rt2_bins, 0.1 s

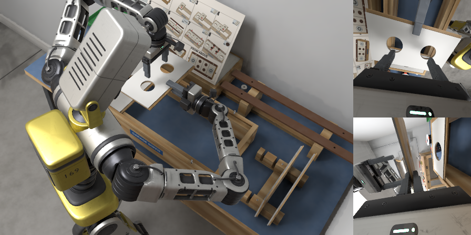R 382 85 1086, -31 95 -2, 0 -2 -100, 9. L 361 143 1145, 1 0 -100, -95 -32 -1, 85. Base. Camera -160 -691 2208, 35 47 -81, 83 -56 3

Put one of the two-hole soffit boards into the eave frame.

0 128 128 129 128 128 128 255 128 128 128 128 128 128 57 128 128 128
